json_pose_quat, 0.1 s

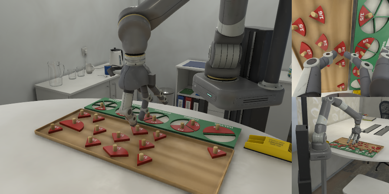R 495 221 61, -5 -4 -100, -76 -65 6, 20, tips 0 -22 176, 30 122 159, 0 21 178, -30 125 157. Base. Camera 666 904 393, -26 -90 -35, -96 27 1
{"arm": {"position": [0.495, 0.221, 0.061], "rotation": [0.027, 0.908, -0.417, -0.013], "gripper": 0.020, "thumb": [0.000, -0.022, 0.176], "index": [0.030, 0.122, 0.159], "middle": [0.000, 0.021, 0.178], "ring": [-0.030, 0.125, 0.157]}, "base": [0.000, 0.000, 0.000]}

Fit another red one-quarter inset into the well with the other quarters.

{"arm": {"position": [0.495, 0.221, 0.057], "rotation": [0.027, 0.909, -0.417, -0.013], "thumb": [0.000, -0.023, 0.176], "index": [0.030, 0.126, 0.156]}}
